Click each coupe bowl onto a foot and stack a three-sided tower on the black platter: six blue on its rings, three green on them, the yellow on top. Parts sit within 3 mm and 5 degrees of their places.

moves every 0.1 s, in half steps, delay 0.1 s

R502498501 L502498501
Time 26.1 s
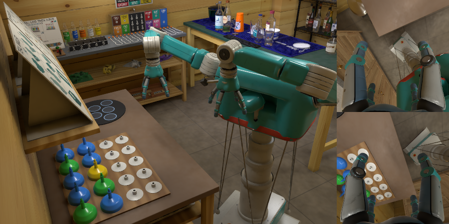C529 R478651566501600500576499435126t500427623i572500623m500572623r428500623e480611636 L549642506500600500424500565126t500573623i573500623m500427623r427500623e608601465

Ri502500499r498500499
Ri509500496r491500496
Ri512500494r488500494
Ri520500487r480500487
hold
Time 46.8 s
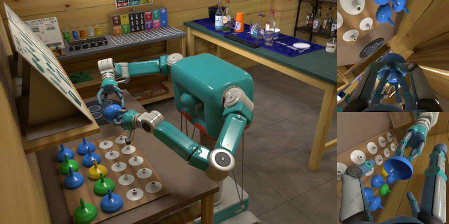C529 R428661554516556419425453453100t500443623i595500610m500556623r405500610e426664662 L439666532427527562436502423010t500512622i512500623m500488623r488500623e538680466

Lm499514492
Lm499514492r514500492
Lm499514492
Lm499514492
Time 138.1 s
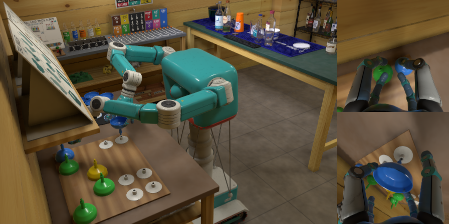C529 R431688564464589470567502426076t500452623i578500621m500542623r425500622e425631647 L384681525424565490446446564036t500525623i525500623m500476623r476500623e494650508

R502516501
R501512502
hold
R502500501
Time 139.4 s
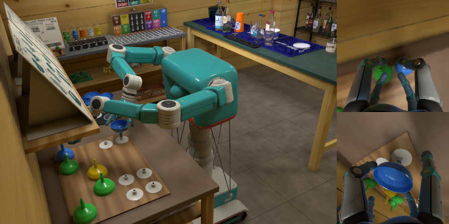C529 R431693565464588470567502425083t500448624i579500621m500545623r425500622e425634646 L384681525424565490446446564036t500525623i525500623m500476623r476500623e494650508

R493468510t500492500i510500494r486500492
R481478523t500496499i510500493r487500492
R468494536t500501499i508500494r489500492
R463518541t500503499r491500493
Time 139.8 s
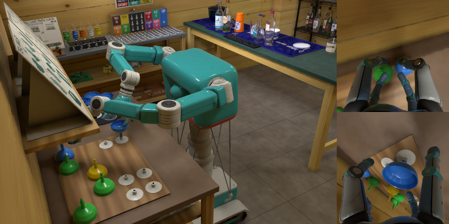C529 R428689568464588470567501425102t500441624i589500615m500556623r412500615e423632650 L384681525424565490446446564036t500525623i525500623m500476623r476500623e494649508

R468538538i505500496e480514538
R479542527
R490538514
R495542509t500499500r499500499
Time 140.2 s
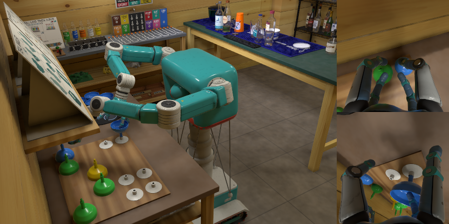C529 R422697575464588470567501426100t500444623i591500613m500557623r405500609e419635658 L384681525424565490446446564036t500525623i525500623m500476623r476500623e494650508

R495542509i503500497
R497538510i503500497
R500532506m500496502
Ri502500498m500493503
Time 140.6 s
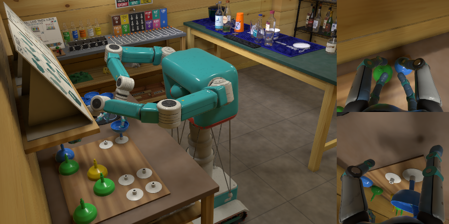C529 R420700576465587465567497425105t500443623i591500613m500562621r404500609e417639661 L384681526424565490446446564036t500525623i525500623m500476623r476500623e494650508

Ri503500498m500492503
R503522503
R507492496m500491504
R514458488i503500497m500490504
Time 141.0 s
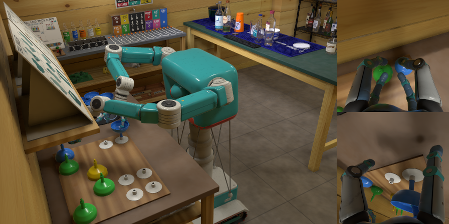C529 R421700576466588466566496425105t500443623i592500613m500561621r404500608e417639661 L384681525424565490446446564036t500525623i525500623m500476623r476500623e494650508

R524438476i503500497m500491503
R534438468i503500497m500499500
R539462461i502500498m500503499
R537488459i502500498m500504498
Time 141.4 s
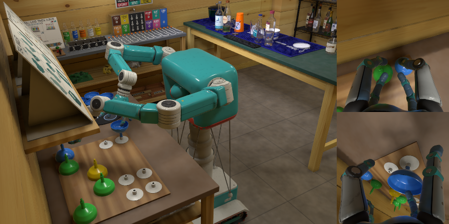C529 R426689570464588469567501425096t500443623i591500613m500553625r404500608e421633655 L384681525424565490446446564036t500525623i525500623m500476623r476500623e494650508

R529510471m500503499
R516522488t500505500i506500495m500498499e507506483
R505520497500502500500t500514500m500489500
R502510501500504500500m500488500
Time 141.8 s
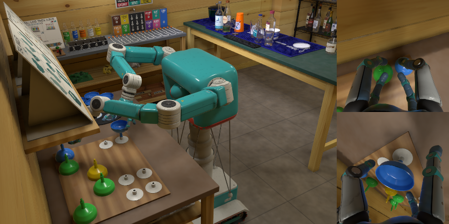C529 R431693565464588470566502425090t500449623i593500611m500552623r404500608e425633647 L384681525424565490446446564036t500525623i525500623m500476623r476500623e494649508

R502504501m500488500
Rt500494500m500499500
Rt500497500m500494500r501500501
R501496502t500502500i497500503m500490499r504500503
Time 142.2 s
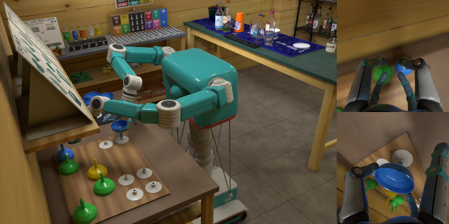C529 R431693565464588471565502424082t500451623i596500609m500547623r404500608e425634646 L384681525424565490446446564036t500525623i525500623m500476623r476500623e494649508

R502488501t500510500i494500505m500483498r505500504
R499478502498502499500t500510499i494500505r505500504
R497466510500506500500t500512499i494500504m500485498r505500504
R494458521500512500500i495500504r505500504
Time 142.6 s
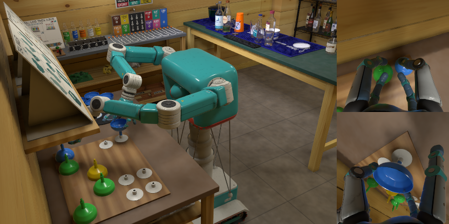C529 R431690566463588471564501423077t500452623i590500614m500543623r410500613e425632647 L384681525424565490446446564036t500525623i525500623m500476623r476500623e494650508

R485460544499528502500i494500504r506500504
R474470565500544500500t500510499i494500504r506500504
R466482588500556500500m500485497r506500503
R461492603500566500500i496500502r506500503e488480548
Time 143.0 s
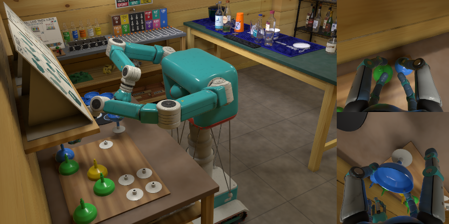C529 R426683577457588480543501410076t500453623i584500618m500543623r415500617e424628652 L384681525424565490446446564036t500525623i525500623m500476623r476500623e494650508

R459496609500570500500i497500502r506500503e488480553
R457496608502572501500i497500502e487486557 L500498506
R455498610502572501500i497500501r504500502 L494504519
R456498606500570500500i499500500r504500502 L488508532
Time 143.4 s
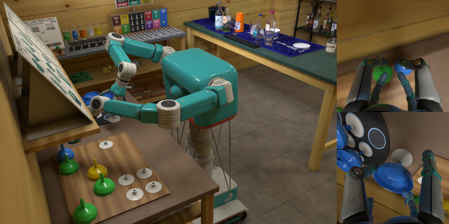C529 R417683601453588505490501400076t500453623i581500620m500542623r422500620e421624665 L384682526424565490446446564036t500525623i525500623m500476623r476500623e494650509

R463500595500562500500 L481516542499502502500
R471504577502550501500i497500501 L479524544
R481506551502534501500 L482526532
R490504528500518500500 L486520519
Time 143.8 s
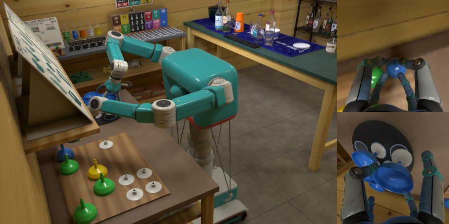C529 R410684621459588524450500414076t500453623i578500621m500542623r425500622e419624677 L379687535424564491447446565036t500525623i525500623m500476623r476500623e489652514

R498502512 L493510508
R501498504500502500500
hold
hold
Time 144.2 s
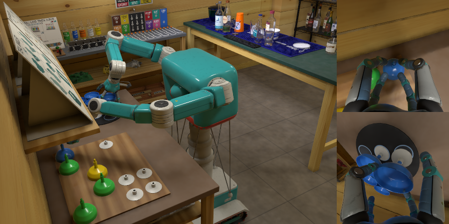C529 R409685624461588526445500417076t500453623i576500621m500542623r425500622e418625679 L378689536424564491446446565036t500525623i525500623m500476623r476500623e487654517

hold
R500506500 L499504502
R498516499 L493512502
R496526501501500498500e497510497 L486524504
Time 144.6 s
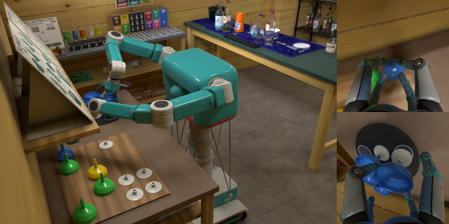C529 R408687624461588526445500417076t500453623i576500621m500542623r425500622e418626679 L377691537424564491447446565036t500525623i525500623m500476623r476500623e487655518

R493530502 L482532503
R496524501501500498500 L483534501
R498518501 L486532498t500496500i497500500m500504500r504500500
R500512500 L488528498t500495500i496500500m500505500
